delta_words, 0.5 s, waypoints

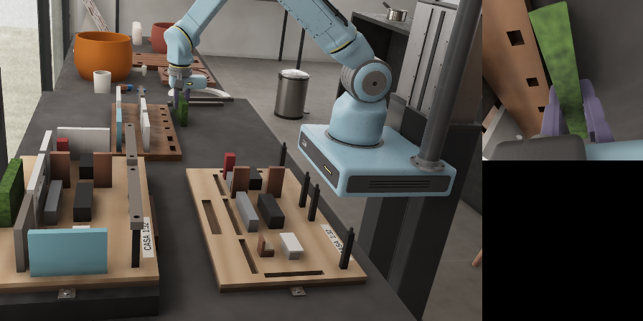R -138 456 1430, 0 100 1, 95 0 31, 18. Base. Camera 508, 4 40 92, 99 -11 0

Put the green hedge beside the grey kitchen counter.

R right 10 up 45 near 47 tipaway 0 close 6 B500500500
